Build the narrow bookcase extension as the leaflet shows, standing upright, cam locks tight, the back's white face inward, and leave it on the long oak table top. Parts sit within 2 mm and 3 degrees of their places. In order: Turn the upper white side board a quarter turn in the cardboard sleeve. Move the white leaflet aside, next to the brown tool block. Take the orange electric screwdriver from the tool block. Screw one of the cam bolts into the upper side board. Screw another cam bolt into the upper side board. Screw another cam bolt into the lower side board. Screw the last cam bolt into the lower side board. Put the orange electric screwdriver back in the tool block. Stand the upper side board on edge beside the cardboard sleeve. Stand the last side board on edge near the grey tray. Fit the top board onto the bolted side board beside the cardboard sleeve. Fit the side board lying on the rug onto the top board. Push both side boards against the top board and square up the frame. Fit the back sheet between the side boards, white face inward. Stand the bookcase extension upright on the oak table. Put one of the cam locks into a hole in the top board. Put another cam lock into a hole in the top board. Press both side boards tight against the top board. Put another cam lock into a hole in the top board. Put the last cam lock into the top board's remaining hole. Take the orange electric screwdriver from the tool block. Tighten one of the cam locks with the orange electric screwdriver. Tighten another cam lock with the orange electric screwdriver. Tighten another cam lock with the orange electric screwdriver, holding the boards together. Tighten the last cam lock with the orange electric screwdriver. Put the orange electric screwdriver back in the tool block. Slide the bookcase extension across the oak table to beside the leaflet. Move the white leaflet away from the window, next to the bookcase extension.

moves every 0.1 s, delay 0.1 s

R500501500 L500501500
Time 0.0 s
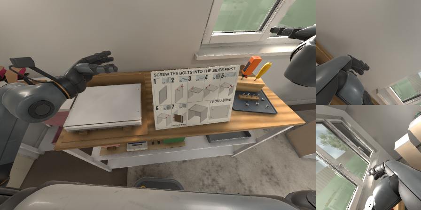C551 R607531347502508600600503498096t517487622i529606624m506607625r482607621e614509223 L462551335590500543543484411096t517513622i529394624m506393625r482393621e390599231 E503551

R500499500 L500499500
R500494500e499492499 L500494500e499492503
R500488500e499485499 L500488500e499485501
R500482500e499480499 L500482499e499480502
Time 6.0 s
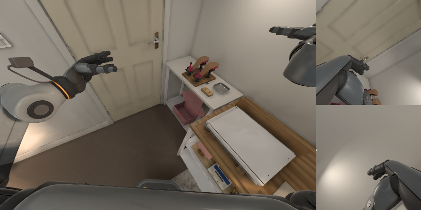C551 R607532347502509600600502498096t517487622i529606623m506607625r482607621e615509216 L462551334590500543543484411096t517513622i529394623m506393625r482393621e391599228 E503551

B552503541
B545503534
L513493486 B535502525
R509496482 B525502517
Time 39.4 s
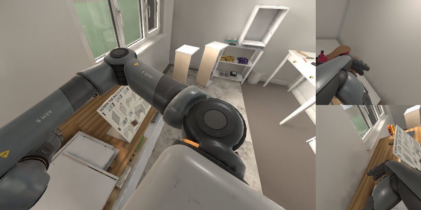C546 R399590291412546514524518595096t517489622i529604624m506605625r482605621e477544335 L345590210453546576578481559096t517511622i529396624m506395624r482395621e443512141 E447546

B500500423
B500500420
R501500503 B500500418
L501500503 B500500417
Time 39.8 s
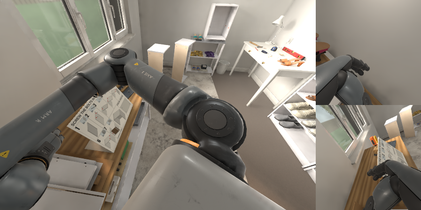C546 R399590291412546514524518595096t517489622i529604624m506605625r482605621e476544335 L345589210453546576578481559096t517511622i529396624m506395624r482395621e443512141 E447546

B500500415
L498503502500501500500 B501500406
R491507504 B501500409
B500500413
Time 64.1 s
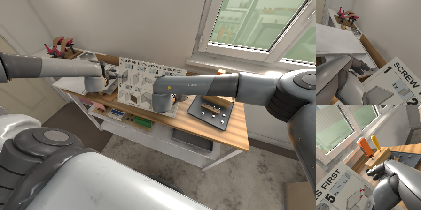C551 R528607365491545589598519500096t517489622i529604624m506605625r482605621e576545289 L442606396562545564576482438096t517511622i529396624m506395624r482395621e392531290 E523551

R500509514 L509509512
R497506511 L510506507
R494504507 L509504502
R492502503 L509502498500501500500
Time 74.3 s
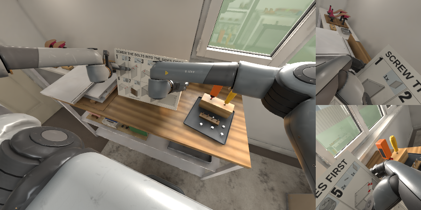C551 R526597372493545589598519498096t517489622i529603624m506605625r482605621e572541289 L448596399562546564577481439096t517511622i529397624m506395624r482395621e392531290 E523551

B509500500
B510500500
B510500500
B510500500
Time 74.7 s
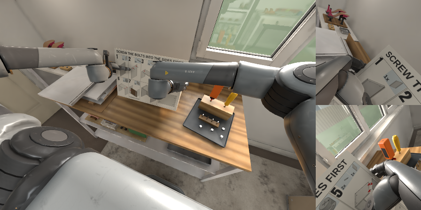C551 R526597372493545589598519498096t517489622i529603624m506605625r482605621e572541289 L448596399562546564577481439096t517511622i529397624m506395624r482395621e392531290 E523551

B511500500
B510500500
B510500500
B509500500
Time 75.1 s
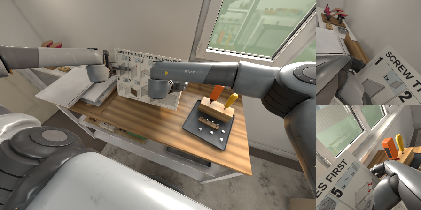C551 R526597372493545589598519498096t517489622i529603624m506605625r482605621e572541289 L448596399562546564577481439096t517511622i529397624m506395624r482395621e392531290 E523551

B509500500
B507500500
B506500500
B505500500
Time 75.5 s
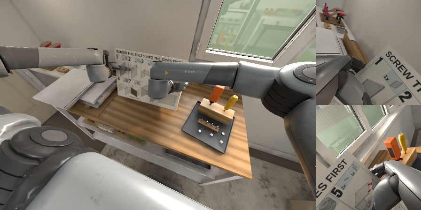C551 R526597372493545589598519498096t517489622i529603624m506605625r482605621e572541289 L448596399562546564577481439096t517511622i529397624m506395624r482395621e392531290 E523551

B505500500
hold
B501500500
hold
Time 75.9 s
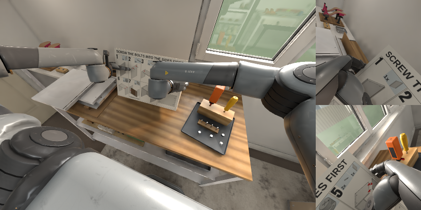C551 R526597372493545589598519498096t517489622i529603624m506605625r482605621e572541289 L448596399562546564577481439096t517511622i529397624m506395624r482395621e392531290 E523551

hold
hold
hold
hold
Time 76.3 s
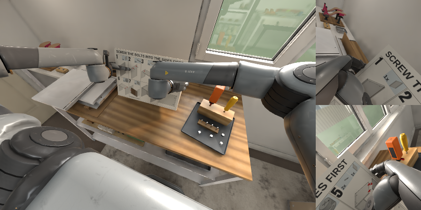C551 R526597372493545589598519498096t517489622i529603624m506605625r482605621e572541290 L448596399562546564577481439096t517511622i529397624m506395624r482395621e392531291 E523551

hold
hold
hold
hold
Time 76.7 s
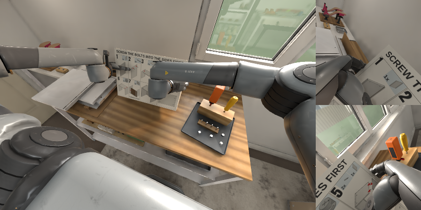C551 R526597372493545589598519498096t517489622i529603624m506605625r482605621e572541290 L448596399562546564577481439096t517511622i529397624m506395624r482395621e392531291 E523551

hold
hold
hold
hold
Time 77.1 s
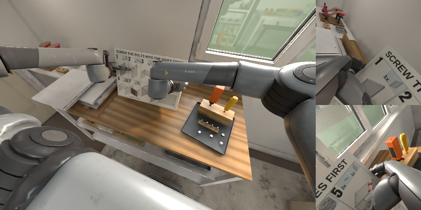C551 R526597372493545589598519498096t517489622i529603624m506605625r482605621e572541289 L448596399562546564577481439096t517511622i529397624m506395624r482395621e392531291 E523551

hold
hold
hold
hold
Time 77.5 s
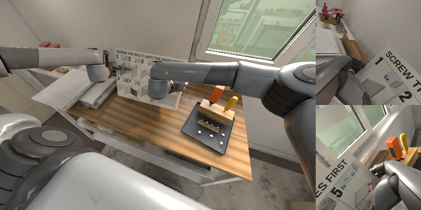C551 R526597372493545589598519498096t517489622i529603624m506605625r482605621e572541289 L448596399562546564577481439096t517511622i529397624m506395624r482395621e392531291 E523551

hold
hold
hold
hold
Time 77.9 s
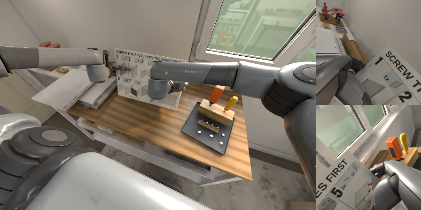C551 R526597372493545589598519498096t517489622i529603624m506605625r482605621e572541289 L448596399562546564577481439096t517511622i529397624m506395624r482395621e392531291 E523551

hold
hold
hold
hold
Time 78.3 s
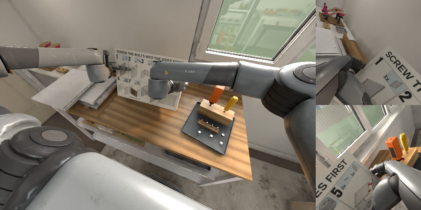C551 R526597372493545589598519498096t517489622i529603624m506605625r482605621e572541289 L448596399562546564577481439096t517511622i529397624m506395624r482395621e392531291 E523551

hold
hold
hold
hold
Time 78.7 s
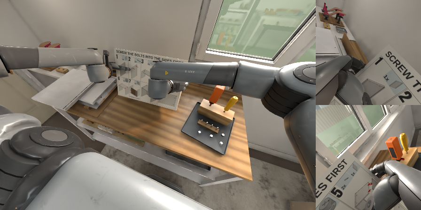C551 R526597372493545589598519498096t517489622i529603624m506605625r482605621e572541289 L448596399562546564577481439096t517511622i529397624m506395624r482395621e392531291 E523551

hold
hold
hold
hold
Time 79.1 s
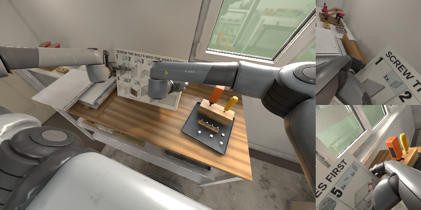C551 R526597372493545589598519498096t517489622i529603624m506605625r482605621e572541289 L448596399562546564577481439096t517511622i529397624m506395624r482395621e392531291 E523551

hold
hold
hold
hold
